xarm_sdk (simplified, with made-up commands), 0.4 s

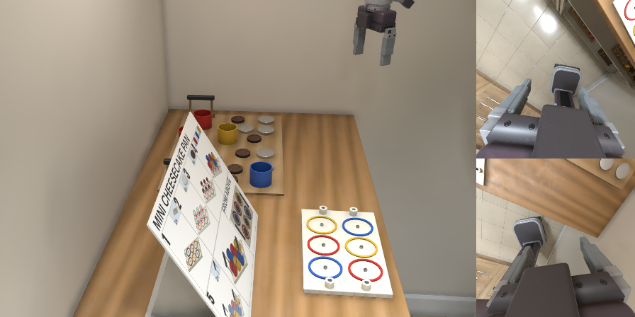R 322 -432 1150, 0 0 -100, 0 -100 0, 94. L 441 213 1093, 0 0 -100, 0 -100 0, 94. Base. Camera 1321 616 1594, -44 -77 -47, -87 49 0
right.set_servo_cartesian([321.5, -432.4, 1149.9, 179.9, 0.1, 0.0])
right.set_gripper_position(850)
left.set_servo_cartesian([440.7, 213.0, 1093.4, 180.0, 0.0, 0.0])
left.set_gripper_position(850)
base.move(0.0, 0.0, 0.0)

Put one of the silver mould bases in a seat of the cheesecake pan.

right.set_servo_cartesian([321.9, -433.6, 1149.3, 180.0, 0.0, 0.0])
left.set_servo_cartesian([440.9, 211.8, 1093.5, 180.0, 0.1, 0.0])
base.move(31.0, -88.3, 14.0)
